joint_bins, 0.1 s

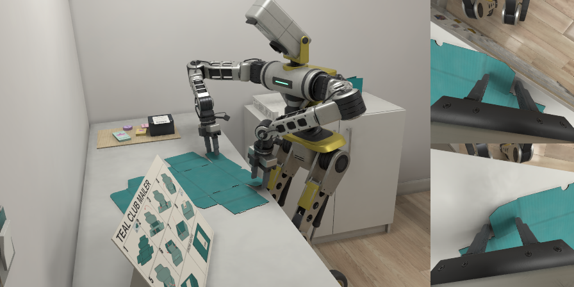R joints 93 51 -111 120 87 -63 71, 366 -152 830, 0 19 -98, 5 98 19, 56. L joints 102 53 -121 116 94 -58 56, 383 185 829, -1 -19 -98, 5 98 -19, 56. Torso joints 360. Base. Camera 1266 1288 1534, -50 -79 -37, -83 55 -5

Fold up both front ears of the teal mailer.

128 126 128 127 128 128 130 129 129 125 126 128 128 131 130 129 128 128 128 128
